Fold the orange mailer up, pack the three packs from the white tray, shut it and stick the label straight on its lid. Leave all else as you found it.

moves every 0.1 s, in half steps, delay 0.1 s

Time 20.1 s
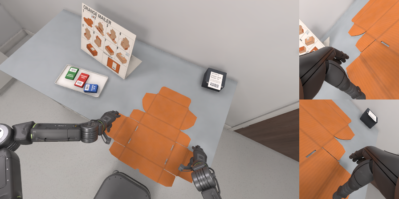C567 R559695256488599495544510589081t513489603i517589604m503590606r489590602l476588586e574650164 L460696295501600507449506414081t513511603i518411604m503411606r489410602l476412586e373637268

R544486553523530573500 L619516388539530483500e592550532
R542500557525532574500 L613524392539530483500e596560526
R540508559525534576500 L603532401539530483500e593570516
R540514559525534576500 L585538418537530483500e578568505
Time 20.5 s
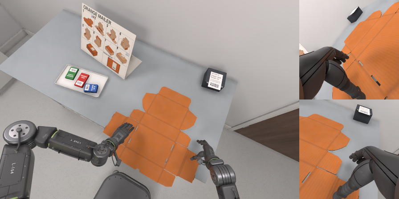C567 R565694265451586511552519583081t513489603i517589604m503590606r489590602l476588586e573653165 L478699279511596527437528427081t513511603i518411604m503411606r489410602l476412586e387646272

R540516559525534576500 L564542436535530486500
R540518559525534574500 L539538459527522488500
R538518560523534575500 L518534477
R538520560523534577500 L503530490
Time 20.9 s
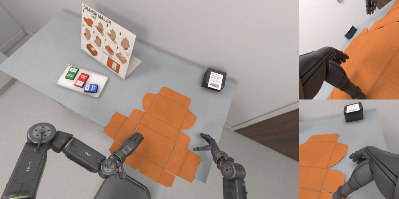C567 R570696276424557532556531577081t513489603i517589604m503590606r489590602l476588586e569660171 L487705271522589540431543442081t512511603i518411604m503411606r489410602l476412586e395655271

R534518558523532573500 L498526496
R523516541518524553500 L498520498
R506510526 Lt502500500
R470504524505500512500
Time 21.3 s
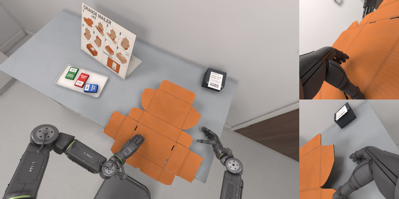C567 R575697284416527547554542573081t513489603i517589604m503590606r489590602l476588586e562666180 L487708271523589540431544443081t511510603i518411604m503411606r489410602l476412586e395657270

R434502537502490504500 L498502498t503501500
R405500549500482502500
R399496553500480500500 L498502502498500502500t504501500
R422482539 L500502506485500509500
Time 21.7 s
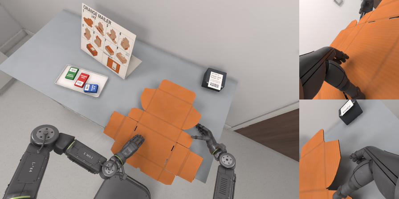C567 R563697290412525541548542577081t513489603i517589604m503590606r489590602l476588586e558667186 L487709270522589540431543443081t512511603i518411604m503411606r489410602l476412586e395657270

R453468521 L503502508469500518500
R480470505 L505502510457498523500
L507502510454500525500e517452519
Re506490504 L507502510454500525500e521450519
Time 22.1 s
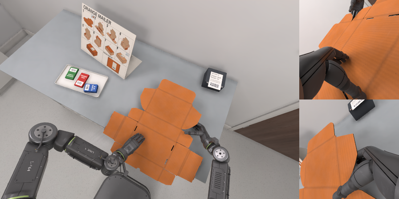C567 R558694293411525538546542578081t513489603i517589604m503590606r489590602l476588586e558666188 L487710271512597523427524436081t514511603i518411604m503410605r489410602l476412586e397652272

L505504510456500525500t499500500m501500500
R500496500i501500500 L505506508458500527500
R500494498500498500500 L504510506462500527500
R495476486500496498500 L502508504471500520500t499499500
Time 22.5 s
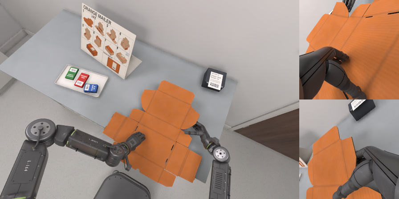C567 R558693293411525538545542578081t513489603i517590604m503590606r489590602l476588586e558665188 L488710272498600501425500433081t514511603i518411604m503410604r489410602l476412586e400645275

R488456471502492496500 L500508500m501501501
R477442449511492489500 Lt499500500
R463438432519492481500i502498501 Lm502501502
R452448417524492472500
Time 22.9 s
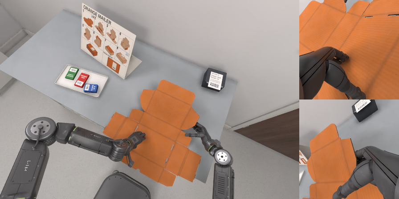C567 R555686287411528536545537581081t513489603i518592603m503590606r489590602l476588586e563665179 L488709273495600495426493433081t513511603i518411604m503410604r489410602l476412586e401643275

R446460409526492466500i501496502 Lm502501503
R441478406528492464500
R439492406528492464500i500494502
R440508408528494464500i500494502
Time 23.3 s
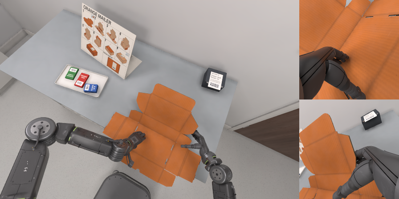C567 R547682273417539539548516586081t513490603i519592603m503590606r489590602l476588586e569665161 L488709272495600496426494433081t513511603i518411604m503410605r489410602l476412586e401643275

R442520414528496466500i499493503 Lm502501502
R444532420532496470500e504494414
R449540425538496473500i499492503
R453546433541496477500
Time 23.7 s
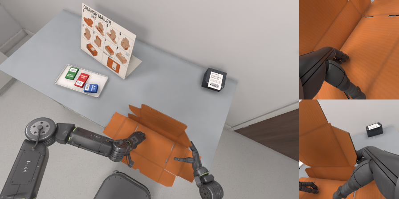C567 R540686260424547545548492588081t513490603i518588605m503590606r489590602l476588586e570663146 L488709272495600496426494433081t513511603i518411604m503410605r489410602l476412586e401643275

R460548443541498479500
R467546452537498481500
R473544458533500482500
R484534469523500486500i500497501 Lm503501502
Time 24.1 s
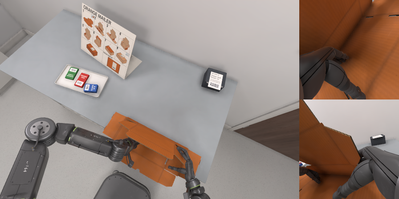C567 R534692252429544554544469584081t513490603i518588605m503590606r489590602l476588586e562674136 L488709272495600496426494433081t513511603i518411604m503410605r489410602l476412586e401644275

R495518486512500493500t500502501m500497500r500497500l500498501
R514484527488500507500t500508501i500499500m500492500r500492500l500494503e534466532
R536452564465500518500t500512501i501500500m500488500r500488500l500492504e583410577
R560434590448500528500t500510502i500499500m500501500r500496500l500497502e591394606
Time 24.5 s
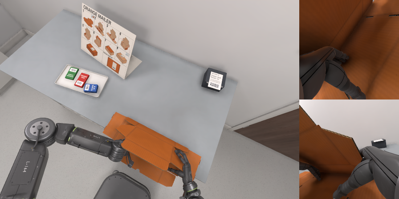C567 R534692254428544553544469585077t513495604i518585606m503584605r489583602l476583588e562675137 L488709272495600496426494433081t513511603i518411604m503410606r489410602l476412586e401643275

R577434599440502532500t500514503i500494502m500500501
R589452604450504525500t501528502i499485503m500497501 Lm502501501
R595476602467504516500t502542495i499477502m500489500 L498516496
R601500575480502499500t502536493i499480501
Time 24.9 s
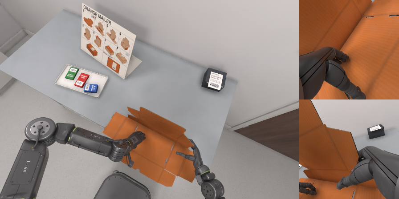C567 R547684269421546541547500588041t513523607i517572608m503580606r490582602l476583589e569666155 L488709273495600496426494433081t513511603i518411604m504410605r489410602l476412586e401643275

R607516543485500485500t499486498i501497497m500489499r500487500l501488503
R603534509486500473500t499468501i501511496m500498499r500492500l501493503
R593552486488500465500t498465502i501514497m500502500r500496500l500497501 Lm502500501
R568574469487502463500m500504500l500501500
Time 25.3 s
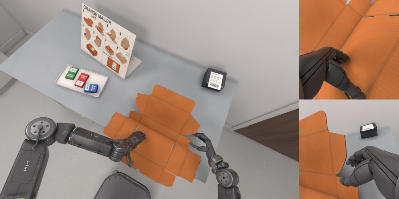C567 R563688273426557537547502588050t513510605i518572605m503573605r490574602l477576591e569665163 L488709273495600496426494433081t513511603i518411604m503411605r489410602l476412586e401643275

R543586461487500463500r500502500l500501499
R522572466490500473500
R509544479
hold
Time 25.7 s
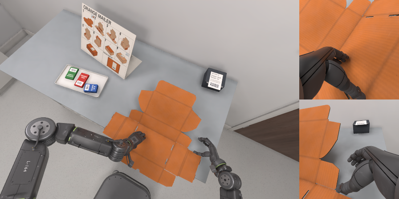C567 R569700268437570534547499588060t512503605i518576605m503575605r489576602l478574592e569665160 L488709273495600496426494433081t513511603i518411604m503410605r489410602l476412586e401643275

hold
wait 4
R500500502
hold
hold
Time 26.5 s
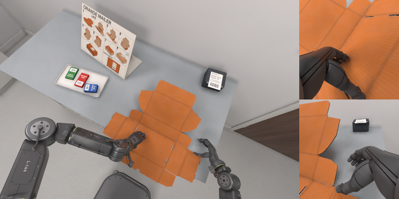C567 R569701267437570533547499588060t512503605i518576605m503575605r489576602l478574592e569665160 L488709273495600496426494433081t513511603i518411604m503410605r489410602l476412586e401643275

R500500502
Lm502500502
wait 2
R486510507
R473520514
R459528517e495508516
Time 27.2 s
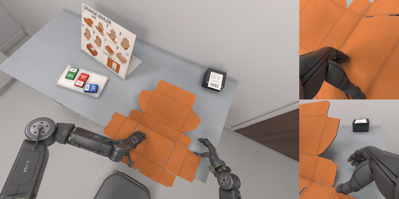C567 R568701268437570533547499588060t512503605i518576605m503575605r489576602l478574592e568666160 L488709272495600496426494433081t513511603i518411604m503410605r489410602l476412586e401643275

R453526517e493510513
R449520510e496506504 Lm502500501
R448512498
R448492473
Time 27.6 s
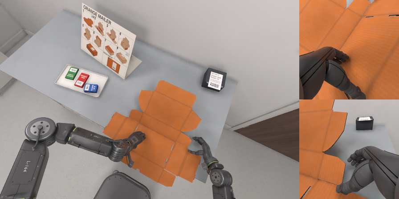C567 R561705270437570533547500588060t512503605i518576605m503575605r489576602l478574592e568667161 L488709273495600496426494433081t513511603i518411604m503410605r489410602l476412586e401643275

R448474449498498500500
R443460432
R433460426
R420464443i500498501
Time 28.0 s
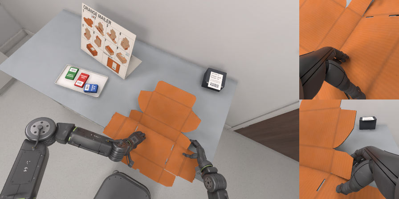C567 R553702263438571533547500588061t512503605i518577605m503575605r489576602l478574592e570664152 L488709273495600496426494433081t513511603i518411604m503411605r489410602l476412586e401643275

R412470468i500497501
R412476500
R418486526
R429494545i500496501
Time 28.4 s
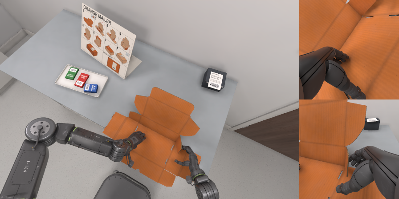C567 R540697259438571533546500589061t512503605i517577605m503575605r489576602l478574592e570665150 L488709272495600496426494433081t513511603i518411604m503410605r489410602l476412586e401643275

R442502556i500497500
R458510557i501498500
R472514554
R483516547i501501500
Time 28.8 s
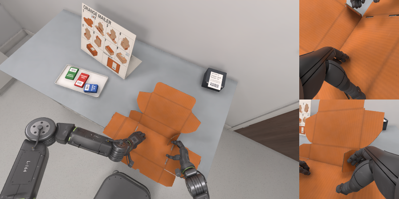C567 R531697267437571532546500589059t512503605i517573606m503575605r489576602l478574592e566670160 L488709272495600496426494433081t513511603i518411604m503410605r489410602l476412586e401643275

R488514537502496496500
R487504509503478484500i500502500
R481490483506456468500 L495512492496500502500
R470486468507438453500 L484496471509500483500m503499501
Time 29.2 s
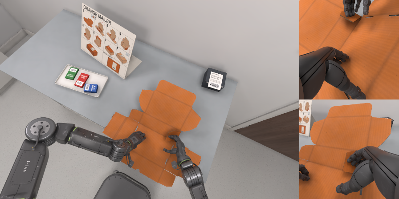C567 R529699271438573529541498591059t512503605i518574606m503575605r489576602l478575592e565670164 L488709272495600496426494433081t513511603i518411604m503410605r489410602l476412586e401644275

R458490469506428447500 L472478444521500460500m503500501
R453508481506424445500 L462464418532500440500
R449522493506422445500 L455456403539500427500m499501500e401570453
R460534503506422445500 L453464395541500421500m498501499e406584440
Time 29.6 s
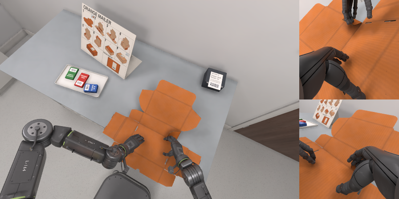C567 R523699267453588511503488599060t512503605i518575606m503575605r489576602l477575592e567665169 L485706265515599507427516433081t513511603i518411604m506410606r489410602l476412586e389651271

R470540506506424445500 L453474397543500419500e415592430
R482540505508424445500 L456500413543498419500m498500499e429596423
R488536503508426447500 L459524433543498419500e440598414
R492530501507432453500l499503499 L467536458545500421500e458590417
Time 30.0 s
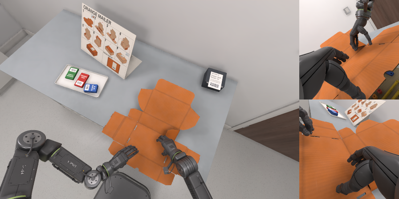C567 R520706268479598500459491591060t512503605i518575606m503575605r490576602l478575592e565663178 L479703252553580529444558441081t513511603i518411604m504411605r489410602l476412586e378665260

R494528500505444460500l499504499 L475534480547504425500e473582422
R496528498502462474500l499503499 L486520499546504433500e490570435
R498526498 L493510511542502441500e502560446
R500520496500492494500 L499504512529500460500e507544461
